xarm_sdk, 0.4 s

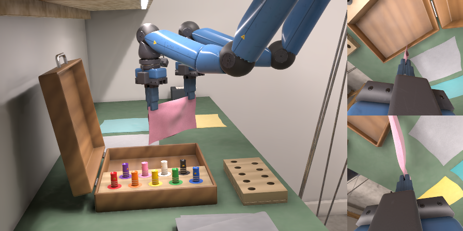R 543 -87 184, 1 4 -100, 97 -22 0, 2. L 586 107 183, 0 0 -100, 98 -22 0, 2. Base. Camera -75 1259 449, 44 -87 -22, -89 -45 -4
right.set_servo_cartesian([542.8, -87.2, 184.1, 180.0, -2.1, 77.1])
right.set_gripper_position(22)
left.set_servo_cartesian([586.4, 106.7, 182.9, -179.8, 0.1, 77.3])
left.set_gripper_position(21)
base.move(0.0, 0.0, 0.0)

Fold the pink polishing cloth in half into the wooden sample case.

right.set_servo_cartesian([521.4, -39.9, 183.5, 180.0, -3.3, 63.4])
right.set_gripper_position(34)
left.set_servo_cartesian([611.0, 139.5, 182.8, -180.0, -0.1, 63.3])
left.set_gripper_position(0)
